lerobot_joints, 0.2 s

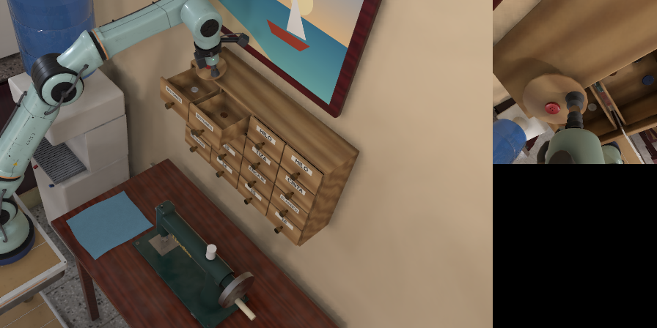R joints 9 29 -3 46 4 89 9, 871 -242 687, 29 -2 -96, -33 -94 -8, 0. Camera 100 -1039 1567, 52 42 -74, 73 -67 13
{"j1.pos": 9.5, "j2.pos": 28.8, "j3.pos": -3.3, "j4.pos": 45.8, "j5.pos": 3.8, "j6.pos": 88.5, "j7.pos": 8.6, "grip.pos": 0}

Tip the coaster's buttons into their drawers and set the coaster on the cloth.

{"j1.pos": 13.5, "j2.pos": 30.9, "j3.pos": -2.7, "j4.pos": 42.1, "j5.pos": 4.7, "j6.pos": 90.2, "j7.pos": 5.3, "grip.pos": 0}
